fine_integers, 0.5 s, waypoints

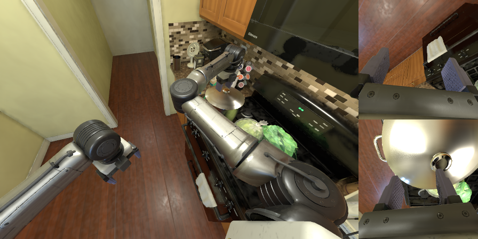R 340 -683 1241, 0 -1 -100, -46 -89 1, 58. L 443 -71 1231, 0 0 -100, 0 -100 0, 94. Base. Head -54 50. Camera 205 -63 1652, 37 -52 -77, -81 -58 0
34046,-68279,124126,30402,-7418,-8,5818,44331,-7065,123084,-31412,-14,8,9400,0,0,0,-9496,8781

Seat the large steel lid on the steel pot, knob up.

36984,-58715,126018,30423,-7420,-57,5818,44320,-7037,123158,-31412,-13,6,9400,-14,5,-1,-9499,8783
